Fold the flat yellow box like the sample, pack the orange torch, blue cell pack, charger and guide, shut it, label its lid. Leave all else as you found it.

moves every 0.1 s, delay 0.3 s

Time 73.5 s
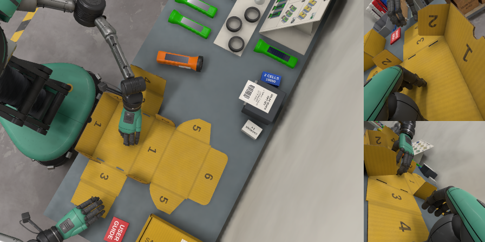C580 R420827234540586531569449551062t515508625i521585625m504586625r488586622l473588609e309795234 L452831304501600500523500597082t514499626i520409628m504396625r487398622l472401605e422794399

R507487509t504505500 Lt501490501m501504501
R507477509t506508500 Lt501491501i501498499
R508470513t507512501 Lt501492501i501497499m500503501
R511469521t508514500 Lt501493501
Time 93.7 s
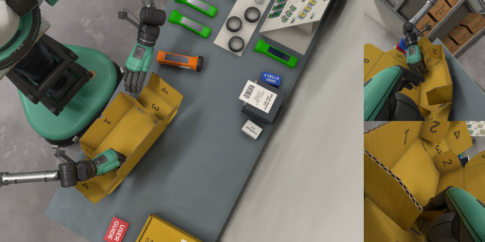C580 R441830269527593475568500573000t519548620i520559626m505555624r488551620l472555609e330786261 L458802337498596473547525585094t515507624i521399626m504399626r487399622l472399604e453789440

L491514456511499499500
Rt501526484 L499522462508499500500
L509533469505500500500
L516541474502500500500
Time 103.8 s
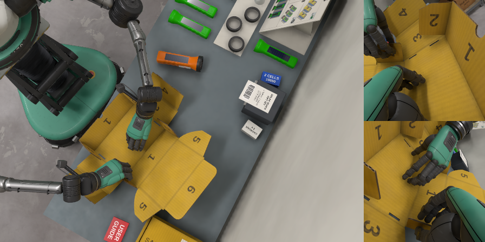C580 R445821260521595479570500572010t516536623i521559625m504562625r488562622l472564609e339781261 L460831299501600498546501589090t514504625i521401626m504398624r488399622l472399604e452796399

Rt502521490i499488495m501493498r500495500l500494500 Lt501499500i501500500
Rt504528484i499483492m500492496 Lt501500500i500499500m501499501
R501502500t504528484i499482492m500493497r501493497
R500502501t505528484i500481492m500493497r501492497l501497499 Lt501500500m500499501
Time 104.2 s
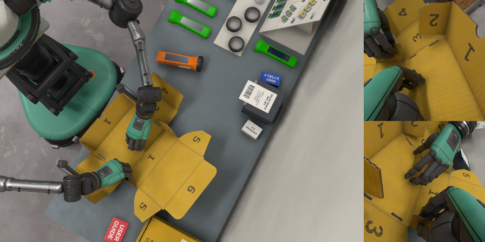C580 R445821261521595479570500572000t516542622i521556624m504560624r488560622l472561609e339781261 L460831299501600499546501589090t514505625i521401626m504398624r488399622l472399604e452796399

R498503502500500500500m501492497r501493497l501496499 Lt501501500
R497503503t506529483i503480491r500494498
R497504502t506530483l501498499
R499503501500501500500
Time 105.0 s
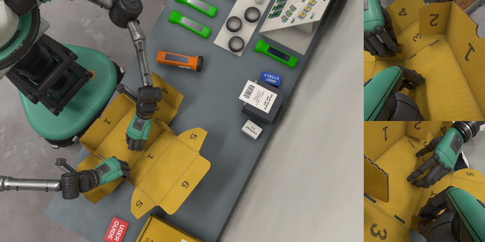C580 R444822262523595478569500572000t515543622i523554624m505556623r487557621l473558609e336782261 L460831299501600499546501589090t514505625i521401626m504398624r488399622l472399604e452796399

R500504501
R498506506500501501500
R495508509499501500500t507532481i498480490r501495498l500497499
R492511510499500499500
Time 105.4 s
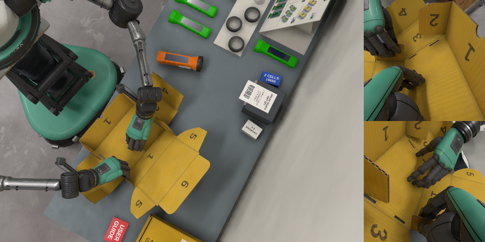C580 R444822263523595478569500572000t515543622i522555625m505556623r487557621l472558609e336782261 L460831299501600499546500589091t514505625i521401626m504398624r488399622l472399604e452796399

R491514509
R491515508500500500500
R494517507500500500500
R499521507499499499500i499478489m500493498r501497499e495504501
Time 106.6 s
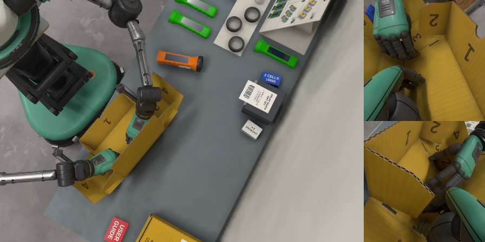C580 R440830269528592474568499573000t516545621i520557625m504555624r488554620l473556608e329785261 L459831299502600499546501589091t514505624i520401626m503398624r488399622l472399604e452796399

R502513499 L502507506t501502500i501498499r500499500l500499500
R502513499501500503500 L500493509501500502500t501497500i501501499m501505501r500502500l500502501
R501513498501500503500t504529482i500478489m500493496 L489478511498497503500t501491500i500508500m502513501r500507500l500506503
L478465511493494503500t501488500i500513500m501513501r500511500l500510504e505498527
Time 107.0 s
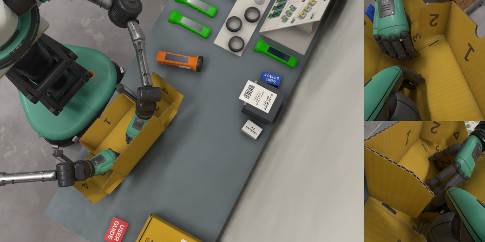C580 R440830269528593475568499573000t516545621i520557625m504555624r488553620l473556608e330785261 L460831300502600499545500589093t514506624i521400625m502396624r487399622l472400604e452796399

R499513498 L470463511491492503500t500492500i500508501
L468466512490492503500t500484500i500510501m500505500r500509500l500506502
L467471514490491503500t500498500i500503500m500502500r500501500
L467477517490491504500t500497500i500501500r500504500
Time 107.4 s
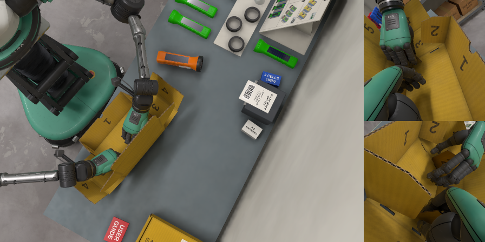C580 R441830269527593475568499573000t517546621i519558625m504555623r488553620l473556608e330785261 L452820305499600492539508592070t515495625i521411625m504409625r488408622l473409609e454796409

L466484521489490504500t500504500i500499500m500503500
L466491522488490504500
L471501517488490504500
L479509507488490504500
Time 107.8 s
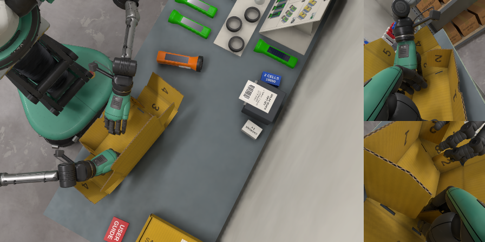C580 R441830269527593476568499573000t517546621i519558625m504555623r488553620l473556608e330785261 L438809311497597477527523594062t515490625i521414626m504412625r488413622l472412609e453798422

L491520494488489504500
L502525485488489503500
L514514479493491502500
L524497477498493501500
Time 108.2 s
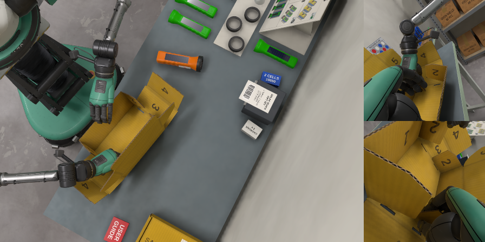C580 R441830269527593476568499573000t517546621i519558625m504555623r488553620l473556608e330785261 L429810315496592462514538591062t515491625i521414626m504414625r488414622l472412609e446803435

L530489476502492500500
L529495478502491500500
L519499485
Lt499500499
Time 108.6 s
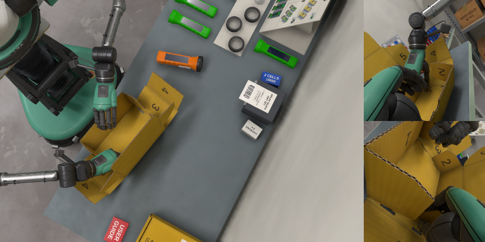C580 R441830269527593475568499573000t517546621i519558625m504555623r488553620l473556608e330785261 L436812306500589455500545589063t516492625i521414626m504414625r488414622l472412609e444807429

Lt498499499
hold
hold
Lt497499500
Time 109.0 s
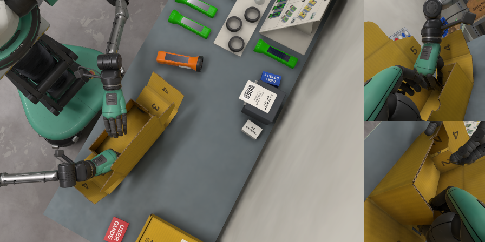C580 R441830269527593475568499573000t517546621i519558625m504555623r488553620l473556608e330785261 L441812303502589455495545589064t517493624i521414626m504414625r488414622l472412609e445808425

R499513498499500501500 L501501499501500500500
R498513499495500497500 Lt497498500
R497514499491500492500
R497514500488500489500
R497514500487500488500
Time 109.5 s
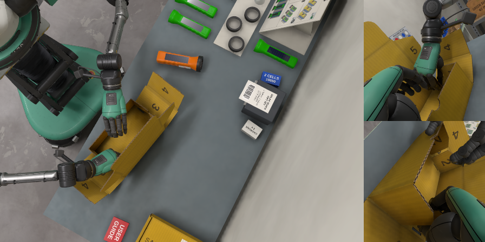C580 R441830269530592473568499573000t517546620i519558625m504556623r488553620l473556608e329785261 L441812303502590456495544590063t515493624i521414626m504414625r488414622l472412609e445808425

R498514500486500487500 Lt498498501
R498514500487500488500 L501501501
R498513500492500493500 L496499514499503500500
L495496526499507500500t499500500m500503500r500502500l500502500
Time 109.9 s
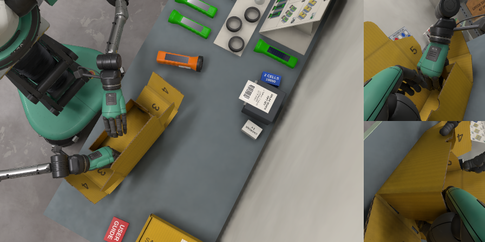C580 R440831269545579458568499573000t516547620i519559625m504556624r488554620l473556608e321787261 L441812303502590456495544590063t515492624i521414626m504414625r488414622l472412609e445808425

R499512498498500500500 L508484528499506500500t501502500i500502500m500505500r500505500l500505500
L525472521m500505500
R499512498 L536466517500502500500t501502500i500503500l500503500
L539470518500503500500t500503500i500503500
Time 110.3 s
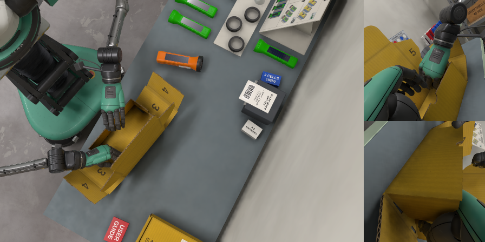C580 R440831269550573454568499573000t516547620i519559625m504557624r488555620l473556608e319788261 L440809311500589455501545589061t514492625i521414626m504417625r488416622l473414609e446803434

L541475521499505499500i500503500
L542481523499506498500t500498500i500500499m500501500
L543488526498509498500t501483499i500506499m500505499
L543495529498511497500t500498500i500502500m499500500
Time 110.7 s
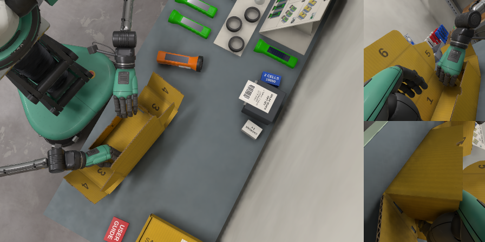C580 R440831269550573454568499573000t516547620i519559625m504557624r488555620l473556608e319788261 L455797318499589454505546588061t515494625i521418626m504420625r488419622l473417609e450793441

L544500532497513496500t500498499i500501500m500499500
L544503532497514496500t500502499
L544505533497514496500t500498500m500499500
L544506532497514496500
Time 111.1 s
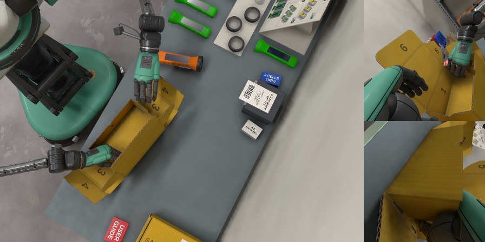C580 R440831269550573454568499573000t516547620i519559625m504557624r488555620l473556608e319788261 L472793330496587451519549585052t515488625i521421625m504421625r488419622l473417609e450790446

L541510530498515495500
L536514524498515495500
L527522515498515495500
L519530507497515496500
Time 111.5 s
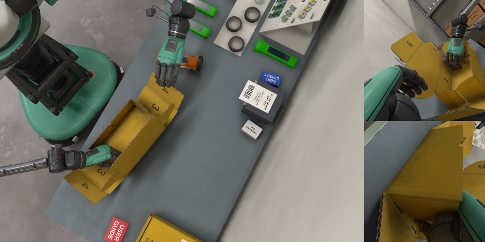C580 R440831269550573454568499573000t516547620i519559625m504557624r488555620l473556608e319788261 L489795343491585447538552577051t515486625i521420625m504420625r488419622l473417609e451792441

L509540497497516495500
L502543490498515495500
L499531490499510497500
hold
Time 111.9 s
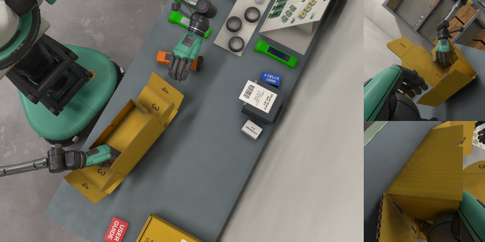C580 R440831269550573454568499573000t516547620i519559625m504557624r488555620l473556608e319788261 L497805347485582445556552564051t515486625i521420625m504420625r488419622l473417609e454793431

L500502499
hold
hold
L491499483499500501500
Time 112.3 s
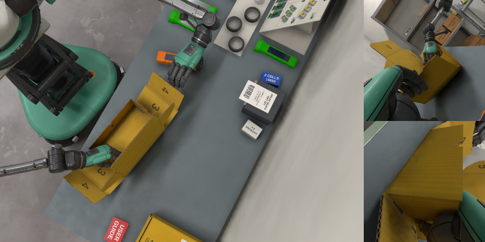C580 R440831269550573454568499573000t516547620i519559625m504557624r488555620l473556608e319788261 L497813345483582445563552558051t515486625i521420625m504420625r488419622l473417609e454795425

L480496468497501503500t500502500i500498500m500498500r500498500l500498500
L473492458495502507500e497509485
L474488459494503511500t500503500i500497500m500497500l500498500e498507481
L474488461492503512500t500505500i500496500m500494500r500496500l500497500
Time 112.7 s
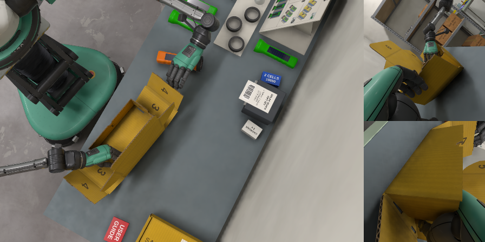C580 R440831269550573454568499573000t516547620i519559625m504557624r488555620l473556608e319788261 L492811337480580444562555556053t515487625i521419625m504419625r488418622l472416609e453797424

L471492461491503510500t500502500i500498500m500492501r500498500l500498500
L467501458492503504500t500507499i500491500m500483501r500493500l501497500
L466509456495502497500t500501499i500495500m501485501r500498499l500499500
L470514461499499488500t500503500i500496500m501485500r500495499l500498500
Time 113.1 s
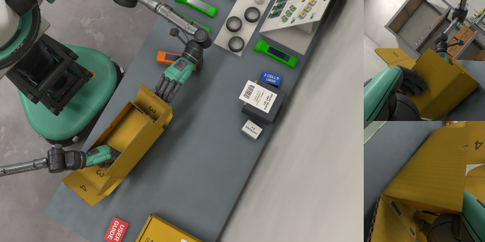C580 R441830269551572453568499573000t516547620i519559625m504554623r489552619l473556608e318788261 L481806324467569435554570547057t515491625i521417625m504422624r488415622l472413609e452800417

L473520468504496480500t500498500i500502500m501490500r500501499l499500500e494508505
L475529473512492472500m501494501r500502500e498502516
L476537474520488467500t500496500i501500501m501498501l500501500
R501503496501500500500 L501502494501500500500t500498500i502492502m501495502r500503501l500501500 B500500500
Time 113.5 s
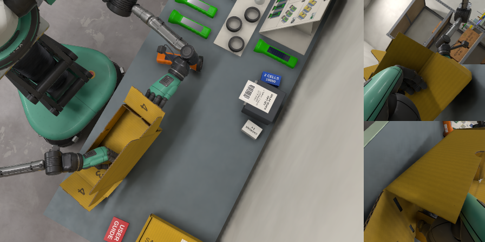C580 R439829268553571454567497574000t517546621i519559625m504553622r489552619l473556608e316787261 L473808314477570432561565545061t515493624i520420624m503414624r487411621l472411609e448805415

Li502486502m501489502r500499500
R502504497 L505493495i502484501m502486503l499497499
Rt502527484 Li502487500l499496499
Li502486500m502493501
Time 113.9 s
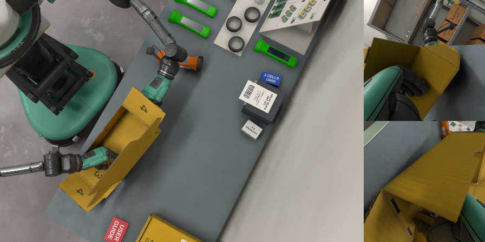C580 R439829267556571457565494576000t518546620i519559625m504553622r489552619l473556608e315786261 L474809313484571432563561549055t515490624i521423625m504418625r487416622l473417611e448805418

Li501487500
R501508504499502504500 Li501487500m501495500l500498499
R501514510498504507500 Li500486500l500497499
R501518512498504508500 Lm500496500l500498499
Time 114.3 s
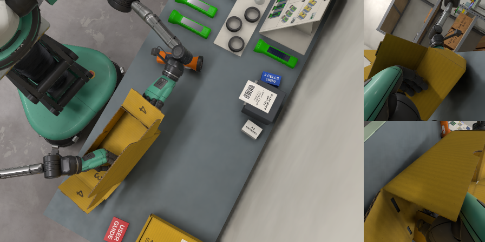C580 R439829266556570456566495575000t519546621i519559625m504552622r489552619l473556608e315786261 L473809313486573433564558550058t515490624i522419625m505415626r487416622l473415610e448804418

R501518512 Li500485499m500496500l499498499
R502518511499503505500t503529483m501496499 Li500484499m500496500l499497499
Li500483499
Lm500497500
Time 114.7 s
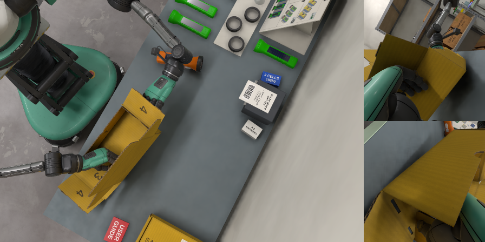C580 R439829267552572454567499574000t517545621i519558625m504552622r489552619l473556608e316787261 L473809313486573433564558550058t515490624i521420625m505415626r487416622l473417611e449804418

Li500482499
L499502498501500500500t500497500i500493500m500502500r500503500
L503505505505501500500t500495500i501500500m500501500l499500498
L508508513509501500500t501489499i500504499m500503499r500502500
R501517510 L511509518511501499500t500499500i501500500l500502499
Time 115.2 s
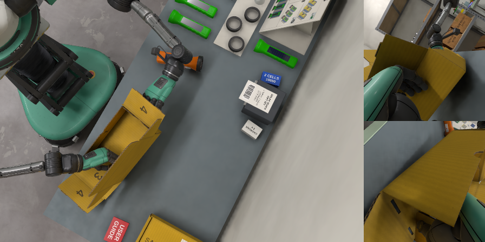C580 R439829267552572454567499574000t517545621i519558625m505552622r489552619l473556608e316787261 L473810313486573434564558550057t515490624i521420625m504416626r487416622l473417611e448804418

L513508520510500499500r500501500l500499499
L516506521507500500500i500498500m499498500
L519504522505499501500
L520503523504499501500m499497500
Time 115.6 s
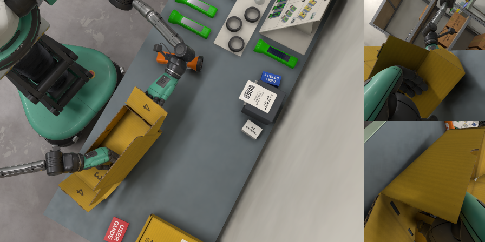C580 R440830268550572453568500573000t517545621i519558625m505552623r489552619l473556608e318787261 L476813319485580442565552555048t515484624i521421625m505421625r488418622l473418609e450802420

L522502527t500499500i500501500l500501500
L528498537502500500500
L532494544
L528493539
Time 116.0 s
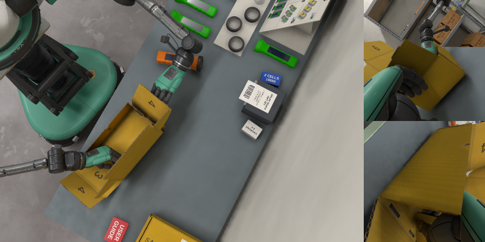C580 R440831268548573452569502572000t517546621i519558625m505554623r489552619l473556608e319788261 L484815329485583447564549559052t515487624i521420625m504420625r488419622l473417609e452799423

L522493530m500501500
L518493524
L515493521
L509496512
